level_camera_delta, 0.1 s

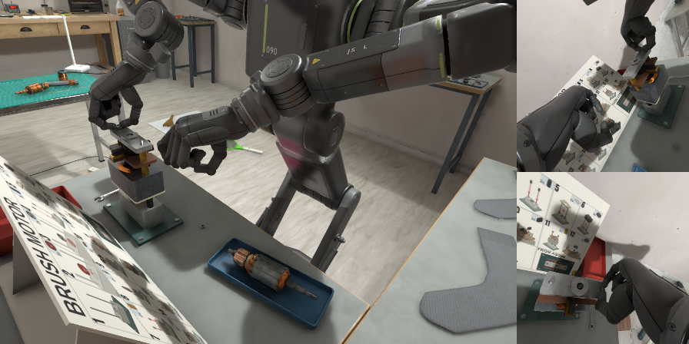R -273 282 600, -1 100 0, -91 0 -42, 0, tips 18 36 106, 19 56 108, 6 45 63, -10 42 57, -22 41 51. L -105 284 454, -31 95 -6, 93 31 18, 10, tips 17 -29 106, 18 -65 108, 6 -43 74, -10 -40 66, -21 -39 59. Base. Camera 1303, 3 52 85, 100 -6 0

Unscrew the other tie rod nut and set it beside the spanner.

R499501499500445499500t501507497i501494496m500499501r500501499l501500500 L500500500500500500501t500501500i500500500m500500500r500500500l500500500 B500500500
